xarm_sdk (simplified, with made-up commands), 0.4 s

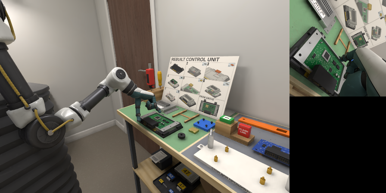R 411 -367 66, -15 -35 -92, 92 -39 0, 72, tips 15 -12 123, 15 106 124, 6 43 74, -10 40 66, -22 39 59. Base. Camera -78 -693 356, 78 54 -32, 55 -83 -9
arm.set_servo_cartesian([410.7, -367.2, 65.9, 179.7, 22.6, 66.8])
arm.set_gripper_position(636)
arm.move_thumb(15.5, -12.2, 122.7)
arm.move_index(15.5, 106.0, 123.6)
arm.move_middle(6.0, 43.3, 74.3)
arm.move_ring(-10.2, 40.2, 65.5)
arm.move_little(-21.6, 38.7, 59.4)
base.move(0.0, 0.0, 0.0)

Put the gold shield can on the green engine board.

arm.set_servo_cartesian([415.7, -387.8, 69.4, 175.8, 18.1, 55.8])
arm.set_gripper_position(394)
arm.move_thumb(14.6, 7.8, 124.5)
arm.move_index(14.5, 87.8, 125.5)
arm.move_middle(6.0, 43.3, 74.2)
arm.move_ring(-10.3, 40.2, 65.5)
arm.move_little(-21.3, 38.6, 59.4)
